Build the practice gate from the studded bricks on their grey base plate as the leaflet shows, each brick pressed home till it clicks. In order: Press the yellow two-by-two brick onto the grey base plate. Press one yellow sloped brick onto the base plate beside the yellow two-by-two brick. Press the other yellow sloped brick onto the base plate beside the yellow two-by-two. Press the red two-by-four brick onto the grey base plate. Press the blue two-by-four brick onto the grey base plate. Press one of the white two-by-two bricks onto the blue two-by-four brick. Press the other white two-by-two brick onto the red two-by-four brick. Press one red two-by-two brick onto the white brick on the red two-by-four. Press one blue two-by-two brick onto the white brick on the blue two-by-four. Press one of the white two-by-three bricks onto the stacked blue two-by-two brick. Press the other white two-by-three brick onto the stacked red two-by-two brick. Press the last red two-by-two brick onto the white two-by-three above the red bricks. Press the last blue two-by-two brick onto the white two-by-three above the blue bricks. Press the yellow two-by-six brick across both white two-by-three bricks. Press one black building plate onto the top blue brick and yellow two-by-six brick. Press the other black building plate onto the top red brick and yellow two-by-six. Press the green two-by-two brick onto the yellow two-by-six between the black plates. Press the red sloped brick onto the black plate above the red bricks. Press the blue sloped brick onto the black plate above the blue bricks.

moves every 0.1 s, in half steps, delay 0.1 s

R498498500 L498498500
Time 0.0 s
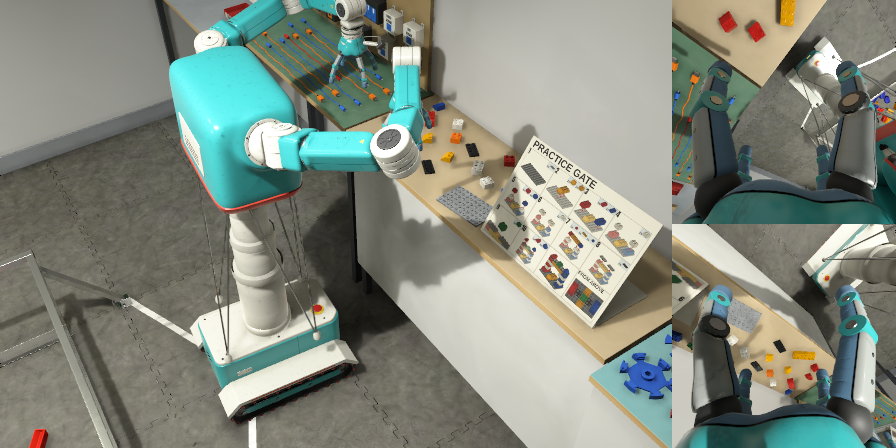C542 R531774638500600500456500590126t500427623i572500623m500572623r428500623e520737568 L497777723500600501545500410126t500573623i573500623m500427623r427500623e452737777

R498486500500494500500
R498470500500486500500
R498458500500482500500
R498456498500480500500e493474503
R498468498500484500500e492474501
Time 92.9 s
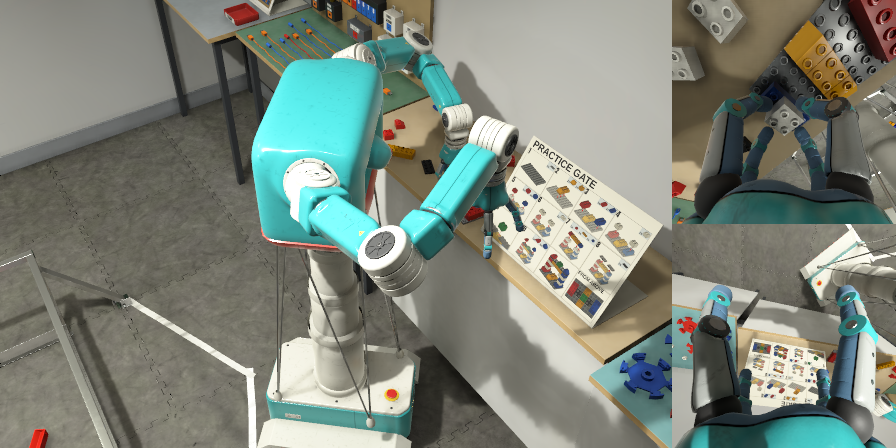C542 R560742509499600500501500600126t500427623i572500623m500572623r428500623e513714461 L568830660500600500542500409041t500527623i527500623m500472623r472500623e542762725

L555462509500506500500
L581480512500508500500
L594500513500510500500
L588518512500510500500
L570532511500508500500
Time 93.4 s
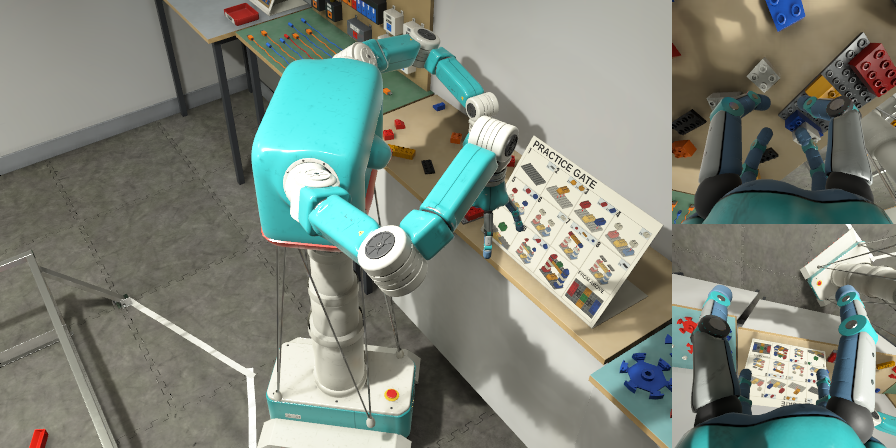C542 R560742509499600500501500600126t500427623i572500623m500572623r428500623e513714461 L587825663500600500535500406043t500528623i528500623m500472623r471500623e547758723

L543536506501506498500
L519534504499504497500
L505520503
hold
hold
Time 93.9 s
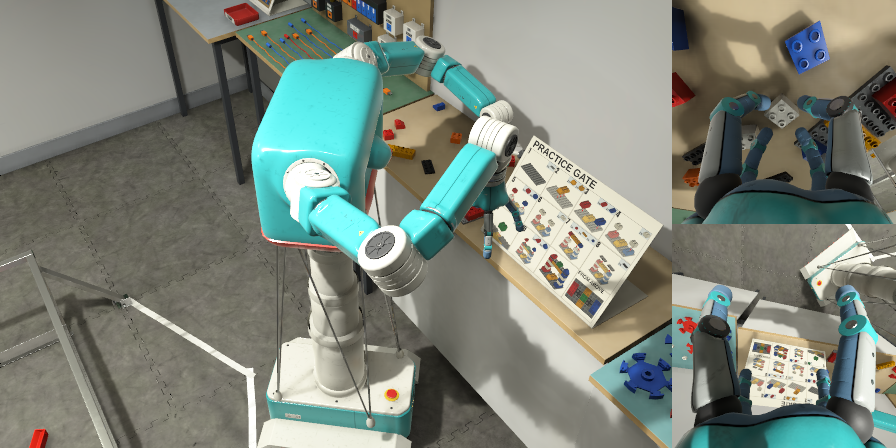C542 R560742509499600500501500600126t500427623i572500623m500572623r428500623e513714461 L595833664500600500531500405043t500528623i528500623m500472623r471500623e550762718

L498498499
hold
L497504505
L495510509500502500500
L496516507
L498518503
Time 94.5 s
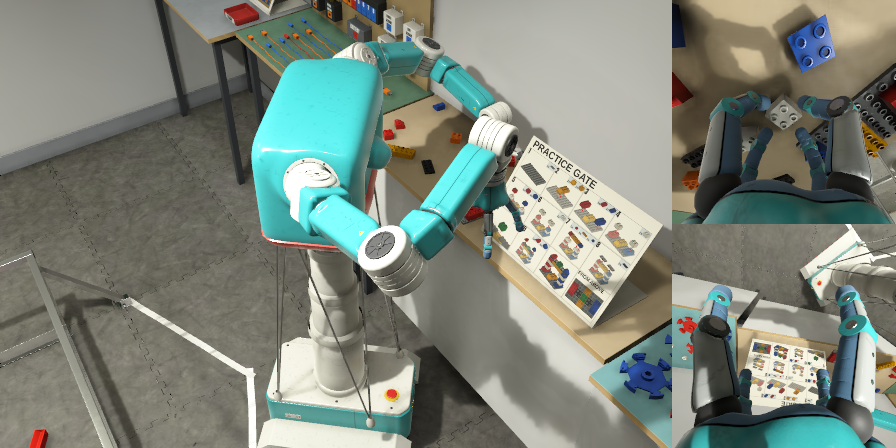C542 R560742509499600500501500600126t500427623i572500623m500572623r428500623e513714461 L595835665500600500531500405043t500528623i528500623m500472623r471500623e550763718

L498512499
L498502499
hold
hold
Lt500496500i495500500m500504500r504500500
hold
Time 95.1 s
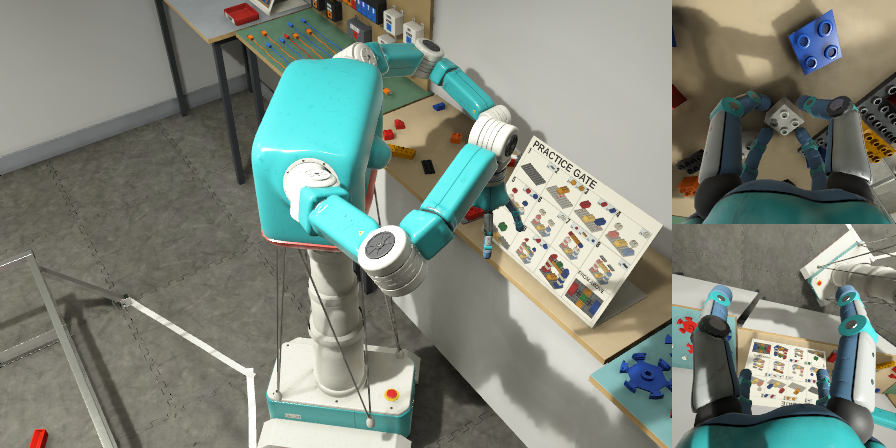C542 R560742509499600500501500600126t500427623i572500623m500572623r428500623e513714461 L595838665500600500531500405043t500528623i528500623m500472623r471500623e549764718

Lt500496500i495500500m500504500r504500500
Lt500496500i495500500m500504500r504500500
Lt500496500i495500500m500504500r504500500
Lt500496500i495500500m500504500r504500500
Lt500496500i495500500m500504500r505500500
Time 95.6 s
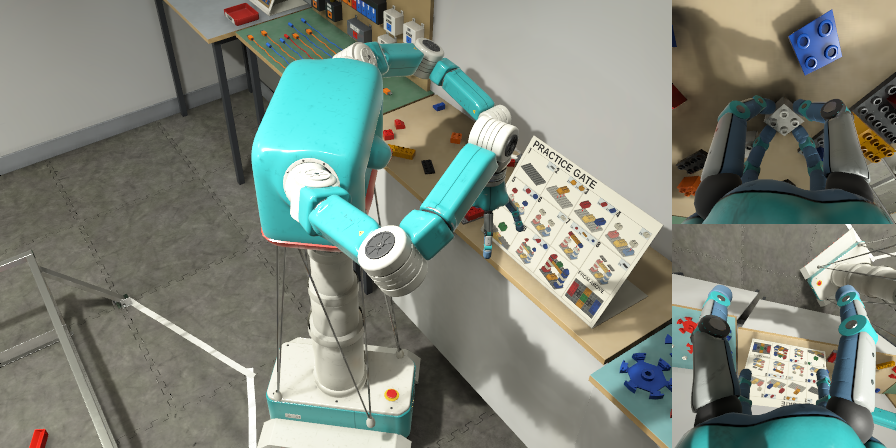C542 R560742509499600500501500600126t500427623i572500623m500572623r428500623e513714461 L595838665500600500531500405031t500522623i521500623m500477623r477500623e549764718

Lt500501500i498500500m500501500r501500500
Lt500492496i486500493m500514494r514500494
Lt500482490i474500484m500526485r526500485
Lt500477486i467500476m500532478r533500477
Lt500478487i468500478m500531479r532500478
L497490501500502500500r531500479
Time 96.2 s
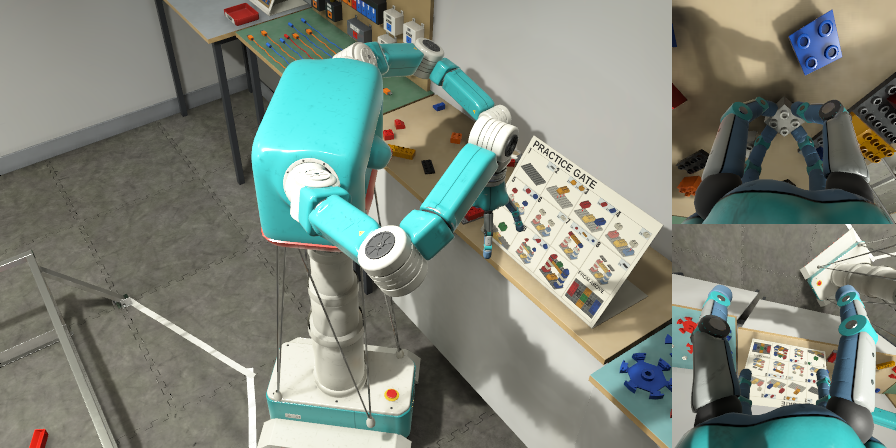C542 R560742509499600500501500600126t500427623i572500623m500572623r428500623e513714461 L595838665500600500531500405025t500519622i518500622m500480622r480500622e549764718

L497476501500506500500r531500480
L492466493500518500500
L480464483500534500500
L464468474500550500500
L452474467500558500500
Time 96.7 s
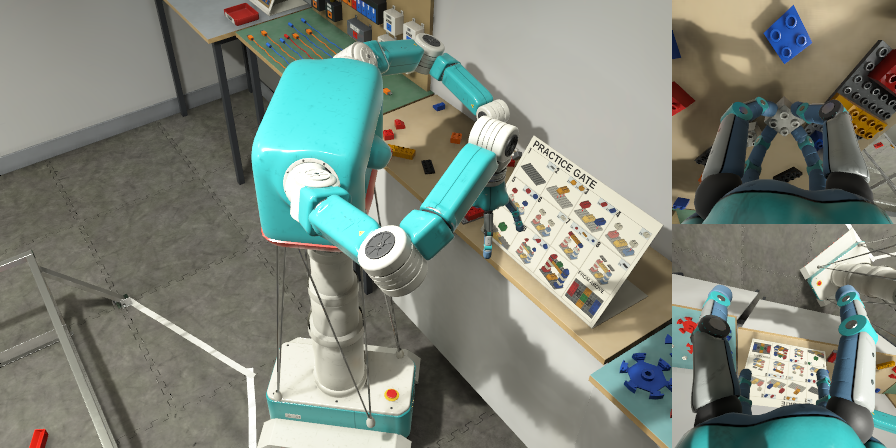C542 R560742509499600500501500600126t500427623i572500623m500572623r428500623e513714461 L592831663500600500512500401025t500519622i518500622m500480622r480500622e550761719

L448480458500562500500
L452482451500564500500
L462484446500564500500
L474484438500562500500
L487484435500562500500
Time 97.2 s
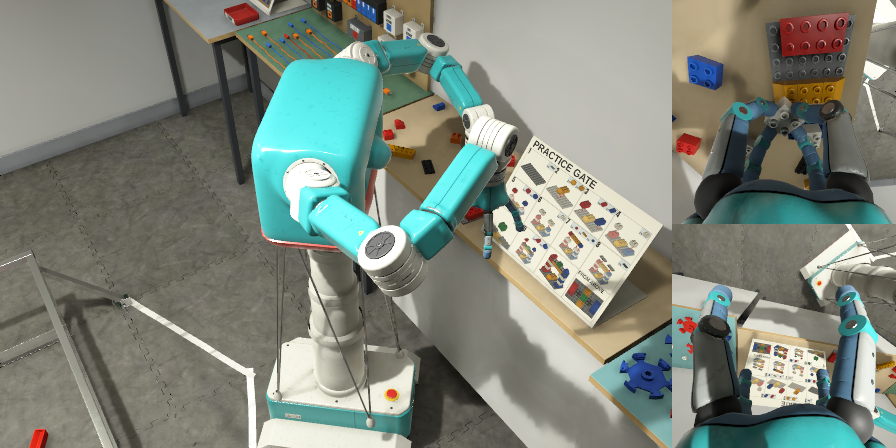C542 R560742509499600500501500600126t500427623i572500623m500572623r428500623e513714461 L580827650500600500454500411025t500519622i518500622m500480622r480500622e553760717

L500484433500562500500
L507492437500560500500
L508500442500554500500
L505510459500542500500
L502518476498530499500
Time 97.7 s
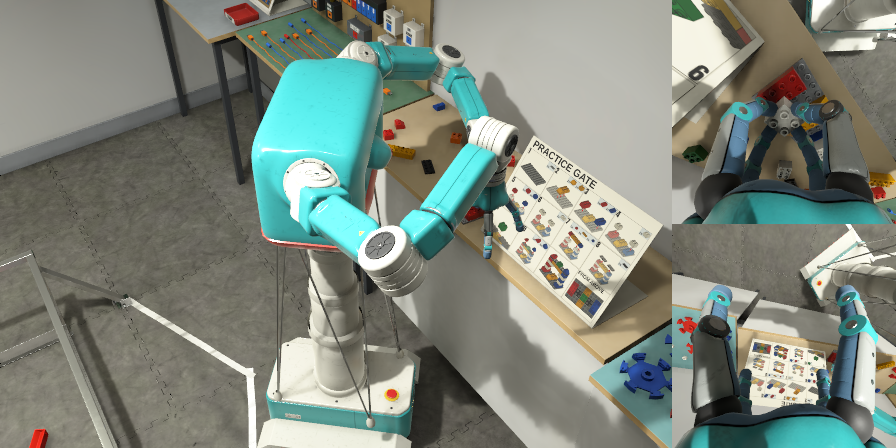C542 R560742509499600500501500600126t500427623i572500623m500572623r428500623e513714461 L581825633500600501415500448025t500519622i518500622m500480622r480500622e562761703

L501518491498518499500
hold
hold
hold
L497502498
L494508494502498501500
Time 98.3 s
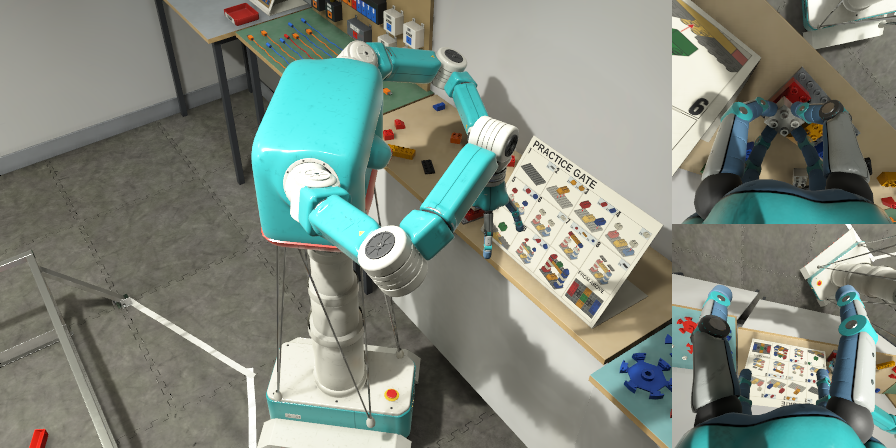C542 R560742509499600500501500600126t500427623i572500623m500572623r428500623e513714461 L581829631500600500409500458025t500519622i518500622m500480622r480500622e564763700

L496508495
L500504500
L500504504
L500504504
L501508503
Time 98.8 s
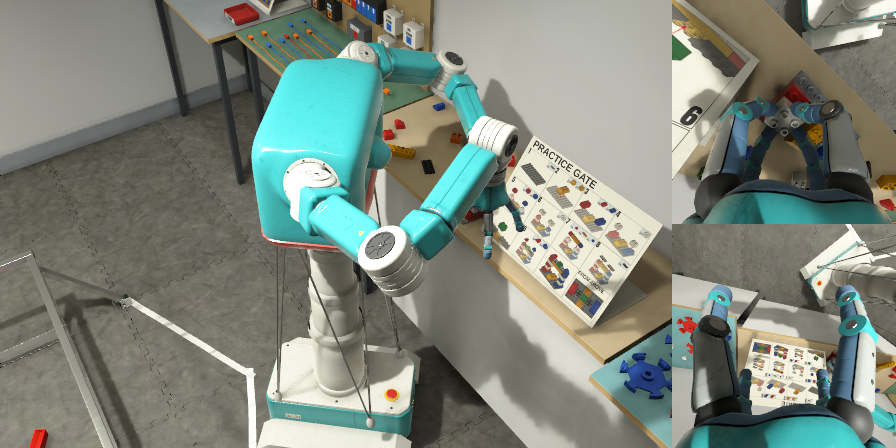C542 R560742509499600500501500600126t500427623i572500623m500572623r428500623e513714461 L581831631500600501410500457025t500519622i518500622m500480622r480500622e564764699

L499514502
L499516502
L499518502
hold
hold
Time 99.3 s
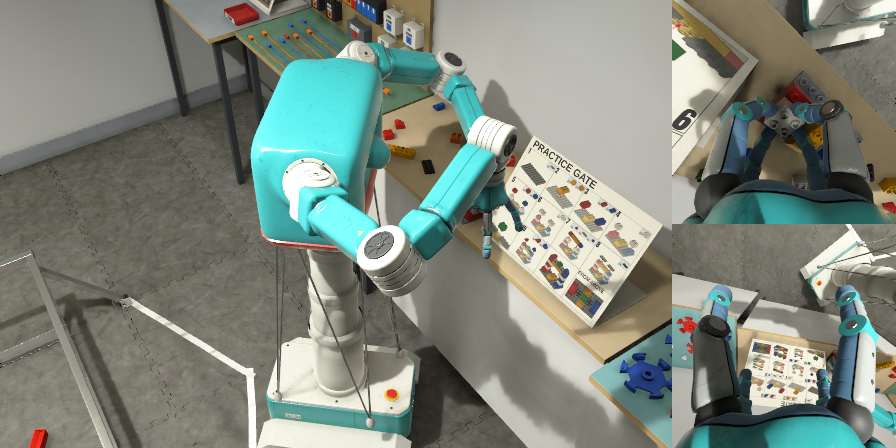C542 R559742509499600500501500600126t500427623i572500623m500572623r428500623e513714461 L581832631500600501409500458025t500519621i518500622m500480622r480500622e563765699

hold
L499506502t500489495i483500491m500517492r517500492
L497500501500500500500t500499500i499500500m500501500r501500500
L497500501t500501500i501500500m500499500r499500500
L497500501t500502500i502500500m500498500r498500500
Lt500503500i503500500m500497500r497500500
L500496500t500506500i506500500m500495500r495500500
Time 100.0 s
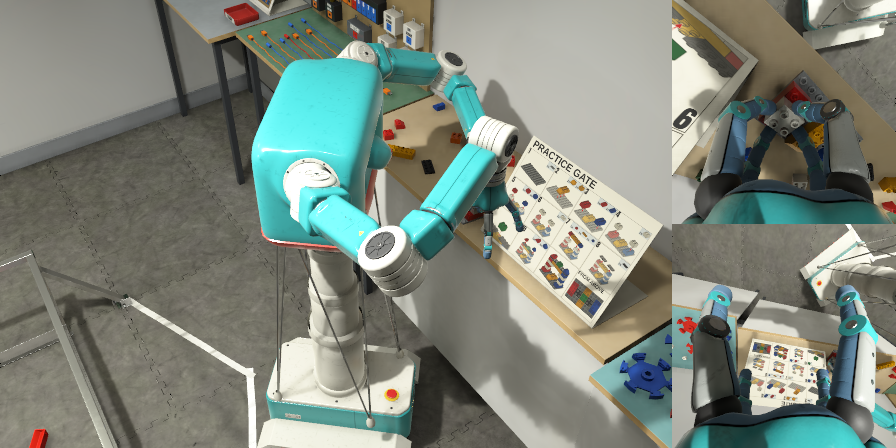C542 R560742509499600500501500600126t500427623i572500623m500572623r428500623e513714461 L581832631500600501409500458029t500521622i521500623m500478622r478500622e563765699

L500478500t500506500i507500500m500495500
L501462505500496500500t500504501m500496501
L515460530500484500500t500502501r498500501
L533468559500470500500
L546484580500462500500m500499500
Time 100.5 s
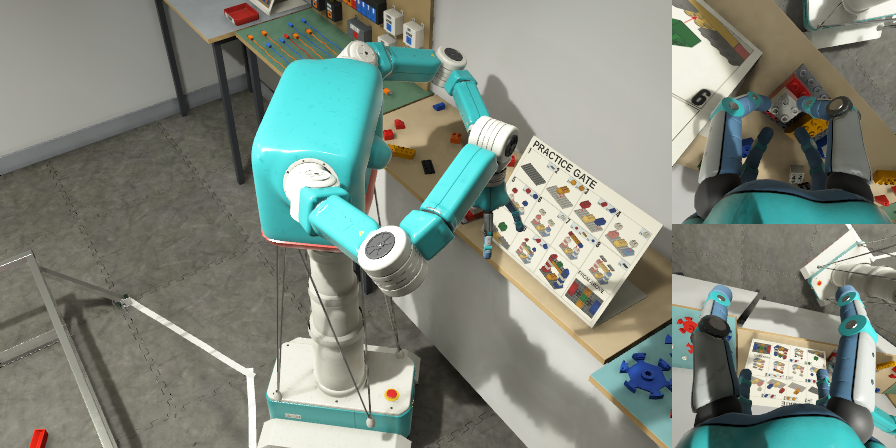C542 R560742509499600500501500600126t500427623i572500623m500572623r428500623e513714461 L582826633500600501412500453042t500528623i528500623m500472623r473500623e563761702

L551496592500458500500
L555502597500456500500
L555504597500458500500
L555504597500458500500i500500501
L555504597501456498500
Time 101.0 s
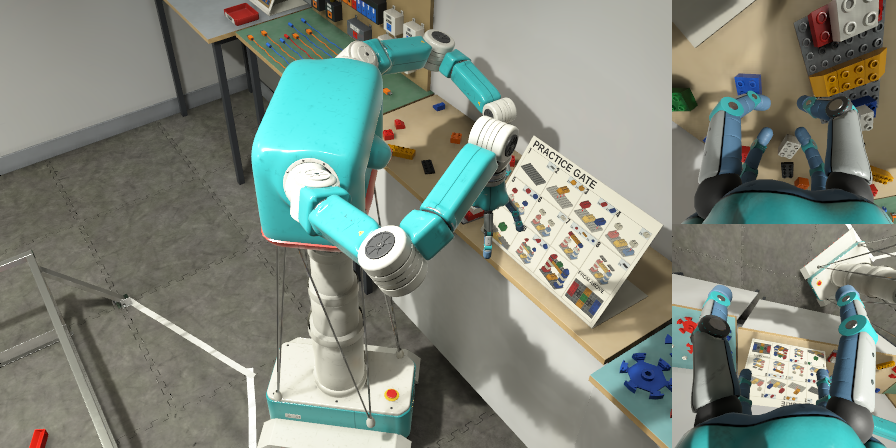C542 R560742509499600500501500600126t500427623i572500623m500572623r428500623e513714461 L596825658500600500436500423043t500528623i528500623m500472623r472500623e556755715

L556504595501456498500
L552504593500458500500
L548508588500462500500
L542514575501466498500
L530520552501472498500
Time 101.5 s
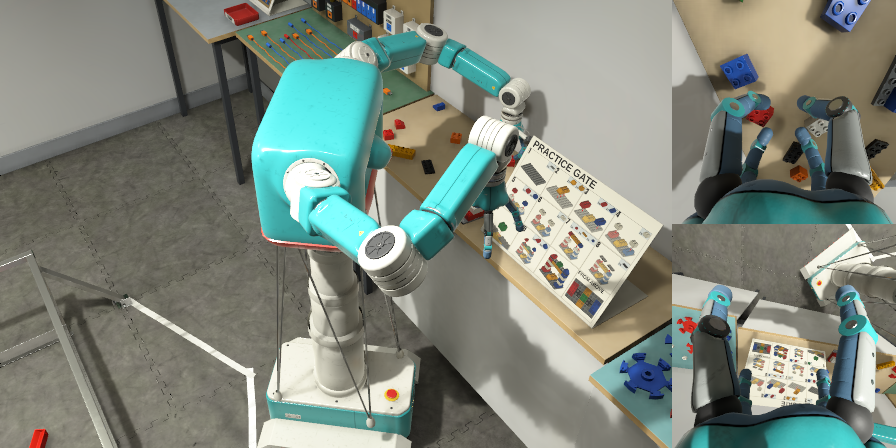C542 R560742509499600500501500600126t500427623i572500623m500572623r428500623e513714461 L611827683499600500471500404043t500528623i529500624m500472623r472500623e552754720

L517522531500480500500
L505514515
L500504504
L498498499501500498500
hold
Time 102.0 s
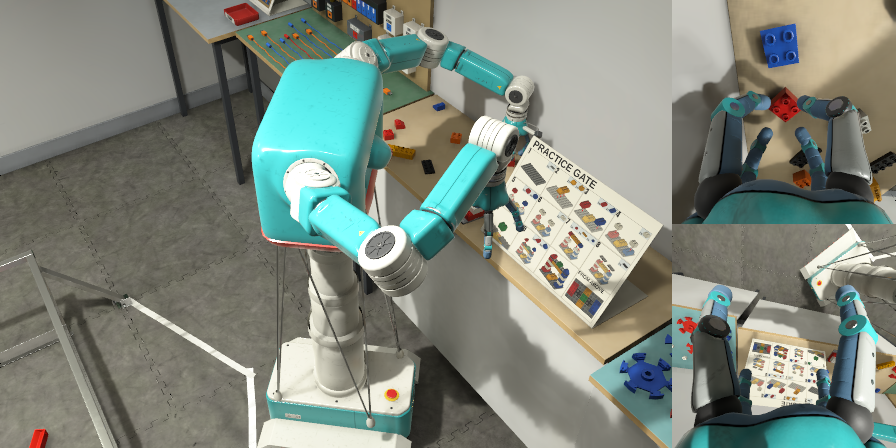C542 R560742509499600500501500600126t500427623i572500623m500572623r428500623e513714461 L616832692499600500486500401043t500528623i529500624m500472623r472500623e552756718

hold
L500510500
L498524499
L497530498500502500500
L498524499
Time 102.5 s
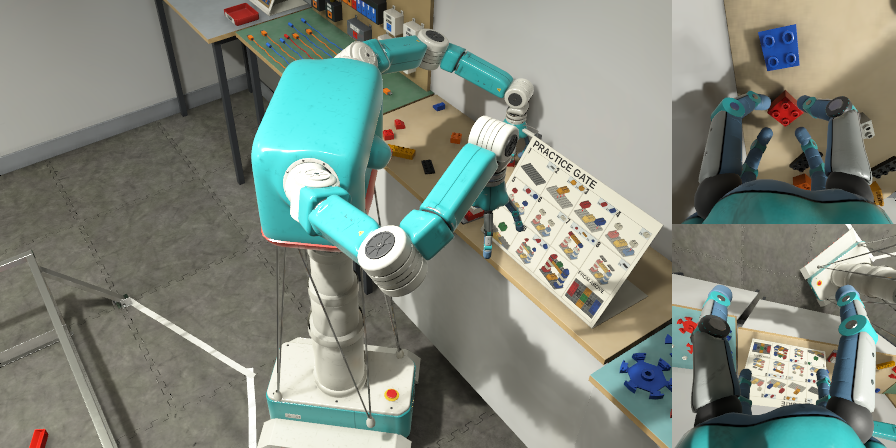C542 R560742509499600500501500600126t500427623i572500623m500572623r428500623e513714461 L616835691500600500486500401043t500528623i529500624m500472623r472500623e553757718

L498514499
hold
hold
hold
Lt500495500i494500500m500505500r506500500
hold
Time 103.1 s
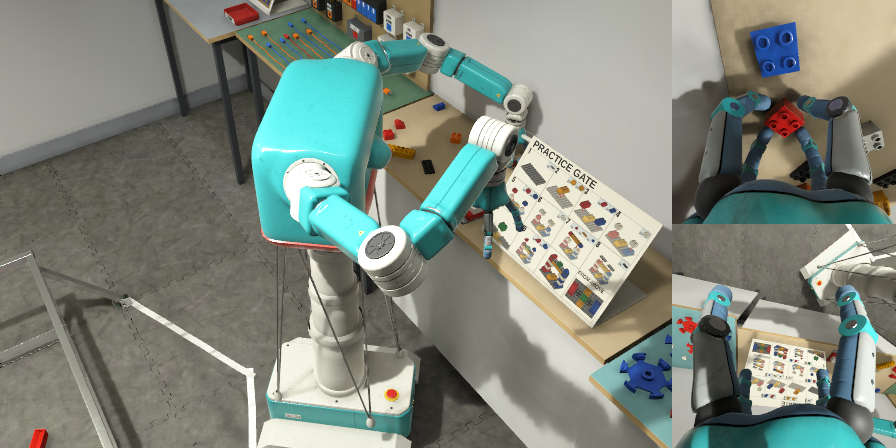C542 R560742509499600500501500600126t500427623i572500623m500572623r428500623e513714461 L616838691500600500486500401043t500528623i528500624m500472623r472500623e553759717

Lt500495500i494500500r506500500
Lt500495500i494500499m500505500r506500499
Lt500495500i494500499m500505500r506500499
Lt500495500i494500500r506500500
Lt500499499i498500499m500501499r502500499
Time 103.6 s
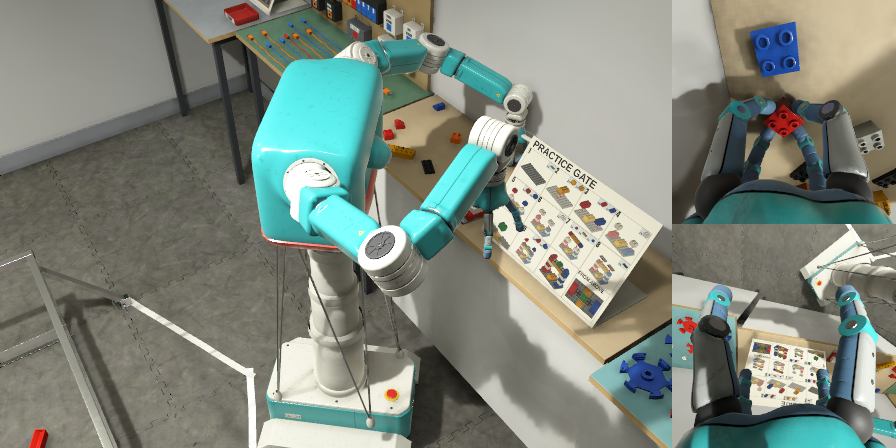C542 R560742509499600500501500600126t500427623i572500623m500572623r428500623e513714461 L616838691500600500486500401029t500521624i521500624m500478623r479500623e553759717

Lt500490495i485500492m500514493r515500492
L500498500t500481489i473500483m500526485r527500483
Lt500476486i466500477m500533479r533500477
L498488499i467500478m500531480
L496470495500504500500
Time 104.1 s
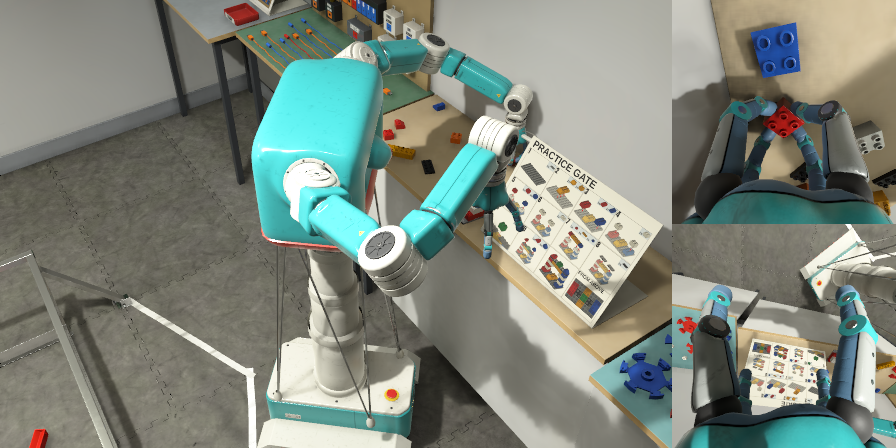C542 R560742509499600500501500600126t500427623i572500623m500572623r428500623e513714461 L616838691500600500486500401025t500519622i519500622m500480622r481500622e553759717

L487460479498514499500
L472458453498526499500
L459462432500534500500
L450470415500540500500
L445476408500542500500
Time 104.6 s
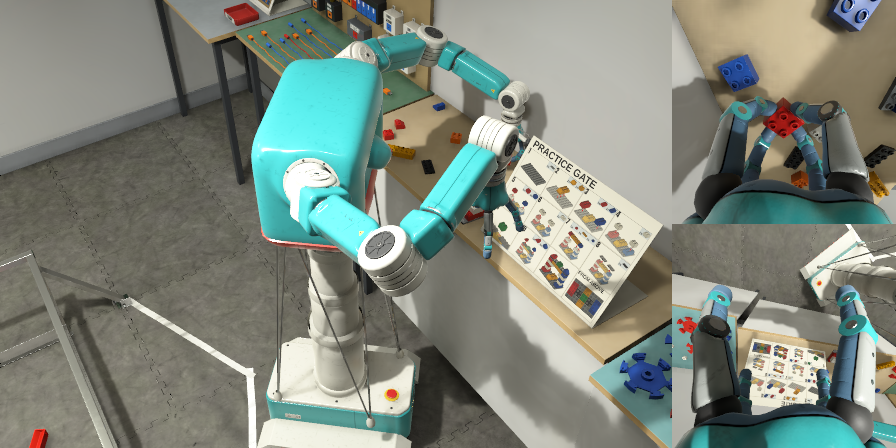C542 R560742509499600500501500600126t500427623i572500623m500572623r428500623e513714461 L609829679500600500465500406025t500519622i519500622m500480622r481500622e552755719

L444478405499542502500
L444476405500542500500
L444478405500542500500
L443478407500544500500
L443478407499544502500
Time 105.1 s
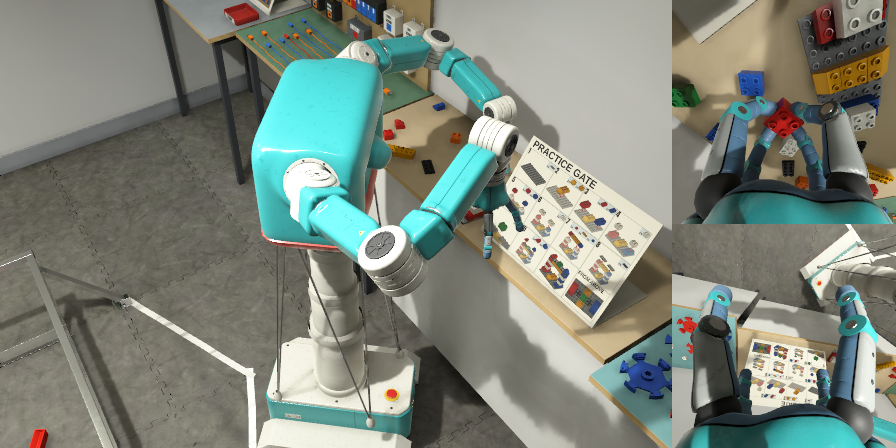C542 R560742509499600500501500600126t500427623i572500623m500572623r428500623e513714461 L594824653500600500431500428025t500519622i519500622m500480622r481500622e556755715

L447482409499540502500
L452490416500536500500
L461502436500530500500
L476516463500520500500
L487518483499512502500
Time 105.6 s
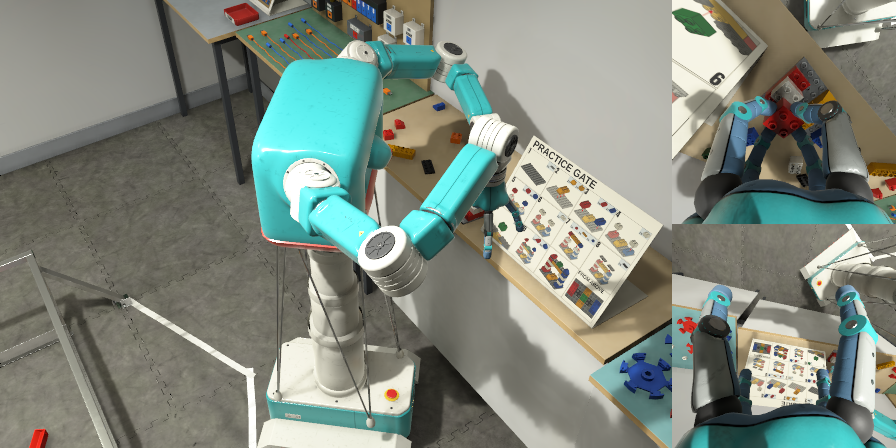C542 R560742509499600500501500600126t500427623i572500623m500572623r428500623e513714461 L582822632500600500411500455025t500519622i519500622m500480622r481500622e564759702

L494510494
hold
hold
L497502498
L495508497499500502500
L496508500
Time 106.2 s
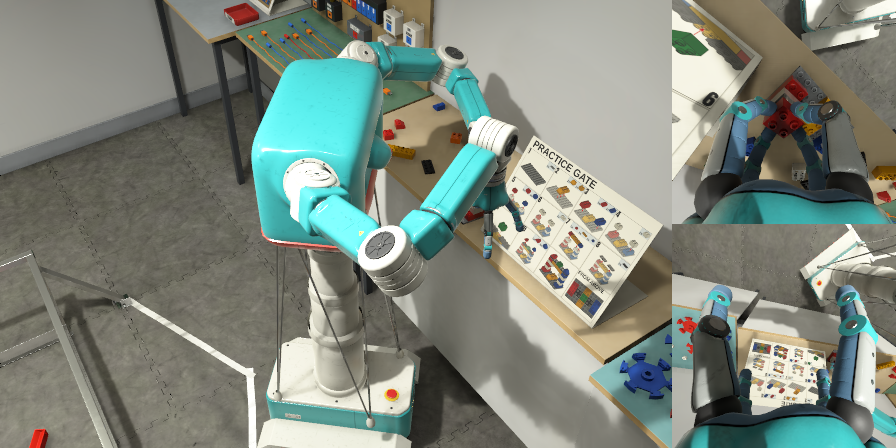C542 R560742509499600500501500600126t500427623i572500623m500572623r428500623e513714461 L581825631499600500409499458025t500519622i519500622m500480622r481500622e564761700

L500504504
L501502505
L500504504
L499508502
L498512499
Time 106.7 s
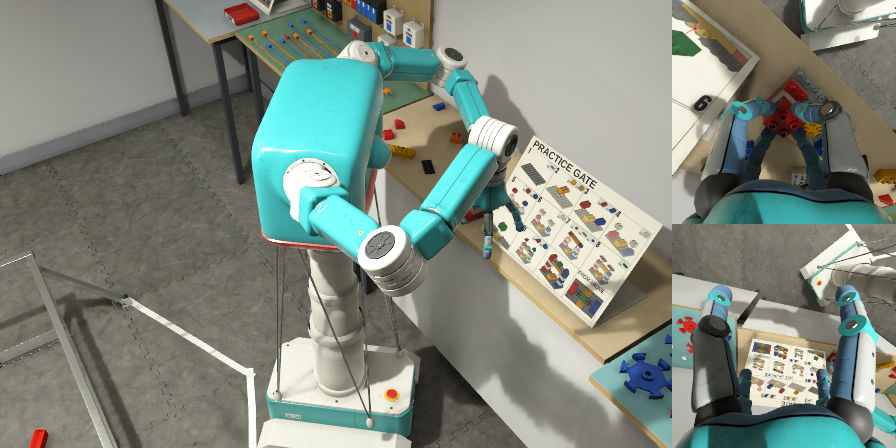C542 R560742509499600500501500600126t500427623i572500623m500572623r428500623e513714461 L581827631499600499409498458025t500519622i519500622m500480622r481500622e564762700

L498516499502500501500
L498518499
hold
hold
hold
L498506499t500488494i482500491m500517492r518500491
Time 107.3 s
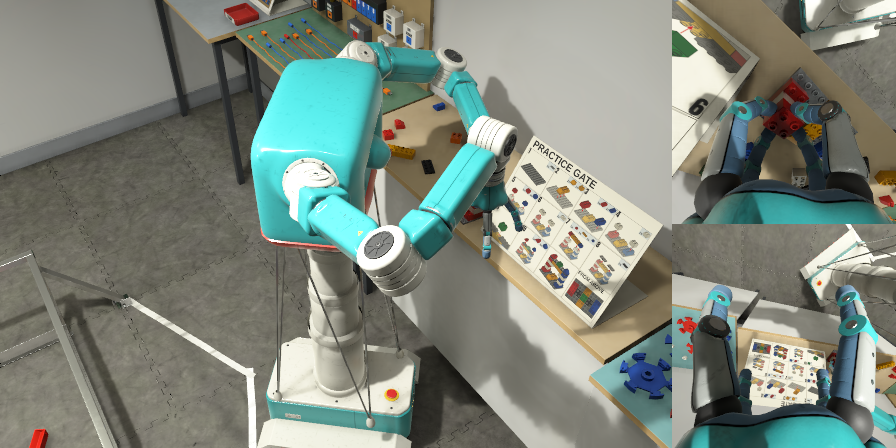C542 R560742509499600500501500600126t500427623i572500623m500572623r428500623e513714461 L581828631499600500409499458025t500518622i519500622m500480622r481500622e564763700

L500500500500500500500t500499500i499500500m500501500r501500500
L500498500t500501500i501500500m500499500r499500500
Lt500502500i502500500m500498500r498500500
Lt500503500i503500500m500497500r497500500
L497496501t500506500i506500500m500494500r494500500
L497478501500498500500t500507500i506500500m500494501r494500500
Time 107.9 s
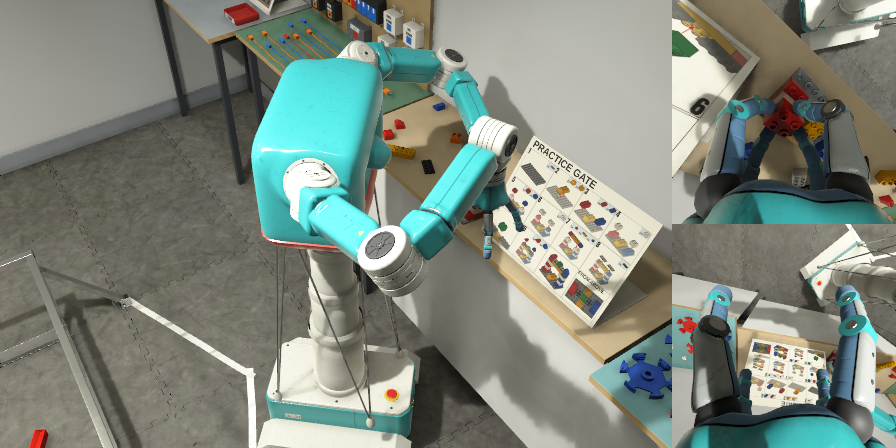C542 R560742509499600500501500600126t500427623i572500623m500572623r428500623e513714461 L581828631498600500409499458032t500522623i523500623m500477622r477500623e564763700

L499460506500492500500t500505500m500496501
L499456534500474500500
L496464567501454498500
L494482594501440498500
L502498603500434500500
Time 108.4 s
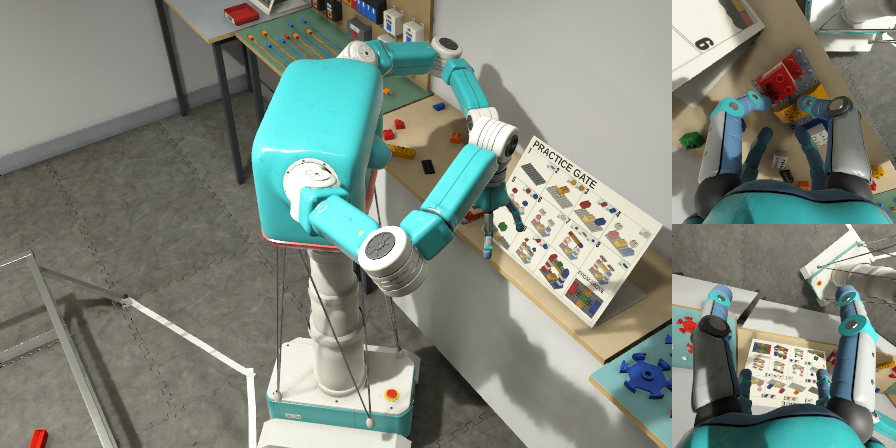C542 R560742509499600500501500600126t500427623i572500623m500572623r428500623e513714461 L580820641499600500422499437043t500528623i528500623m500472623r472500623e561758707

L533508591500432500500
L566512569500432500500
L592514533500432500500
L601514501503434499500
L586526480503446499500
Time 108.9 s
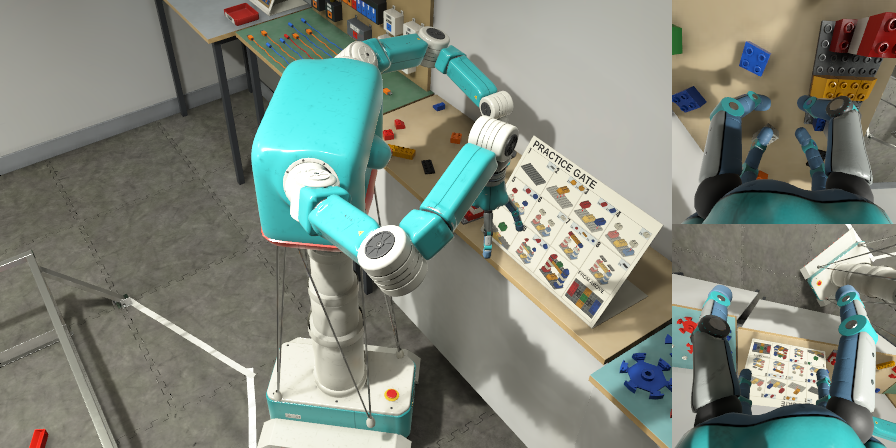C542 R560742509499600500501500600126t500427623i572500623m500572623r428500623e513714461 L596823659499600499476499403043t500528623i528500623m500472623r472500623e553755718

L561538475501462498500
L532536473501480498500
L512528472
L501514482
hold
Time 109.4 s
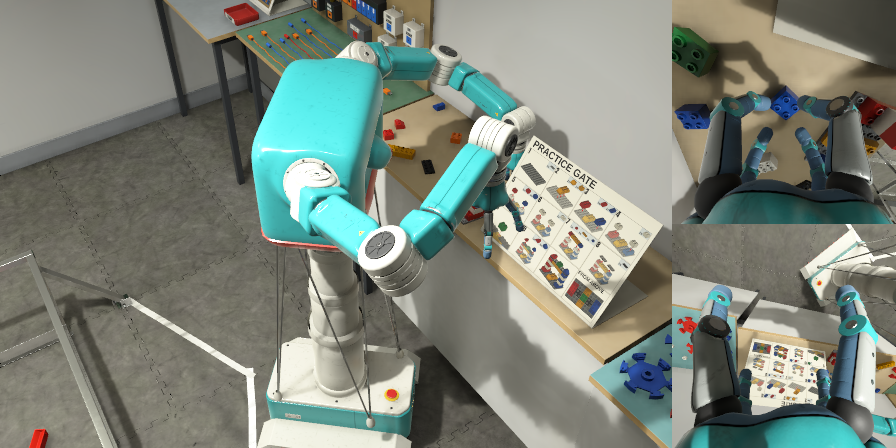C542 R560742509499600500501500600126t500427623i572500623m500572623r428500623e513714461 L608832652499600500501500400043t500528623i528500623m500472623r472500623e561762705

hold
L500510500
L501524498
L498530499
L497526501
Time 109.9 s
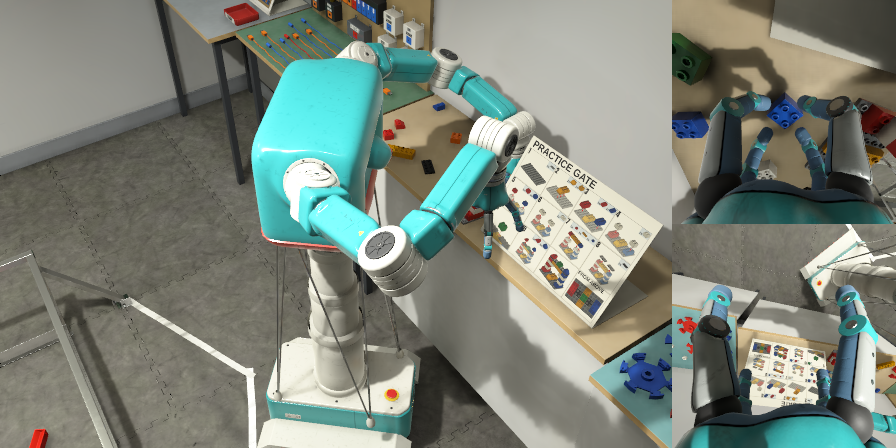C542 R560742509499600500501500600126t500427623i572500623m500572623r428500623e513714461 L608835652500600501500501400043t500528623i528500623m500472623r472500623e561764704

L497514501
hold
L500498500
hold
Lt500496500i497500500m500504500r503500500
Li496500500m500505500r504500500
Lt500496500m500505500
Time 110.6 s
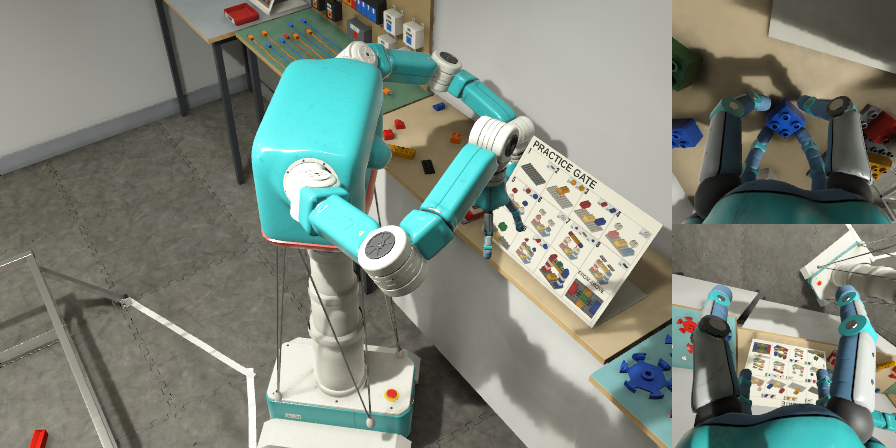C542 R560742509499600500501500600126t500427623i572500623m500572623r428500623e513714461 L608839652500600500500500400042t500528623i528500623m500472623r472500623e561766703

Lt500496500i496500500m500505500r504500500
Lt500496500i496500500m500505500r504500500
Lt500496500i496500500m500505500r504500500
Lt500496500i496500500m500505500r504500500
Lt500501500i496500500m500500499r499500500
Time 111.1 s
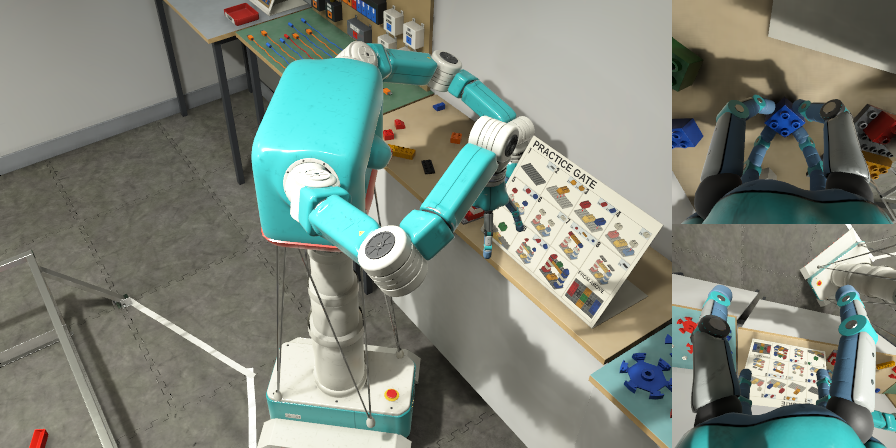C542 R560742509499600500501500600126t500427623i572500623m500572623r428500623e513714461 L608838652500600500500500400029t500522623i522500623m500479624r477500623e561766703

Li496500500m500500499
Lt500493497i493500497m500510496r508500497
Lt500484493i481500490m500523489r521500490
Lt500481491i477500486m500527485r527500486
L497494501498502499500r525500487
L497482501498504499500
L494468503500510500500
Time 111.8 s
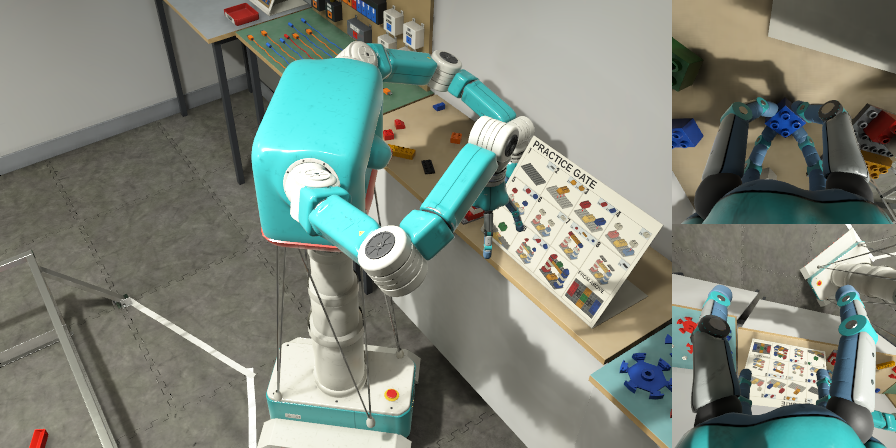C542 R560742509499600500501500600126t500427623i572500623m500572623r428500623e513714461 L608838652500600500500500400025t500520623i518500622m500481623r479500622e560766703

L479460516500524500500t500482491i477500487m500526485r525500487
L463458532500538500500t500481490i477500486m500527484r526500486
L446462545500550500500i476500486m500528484r526500485
L433468551500558500500i476500485m500528483r527500484
L420470541500560500500t500479489i474500484m500530482r529500483
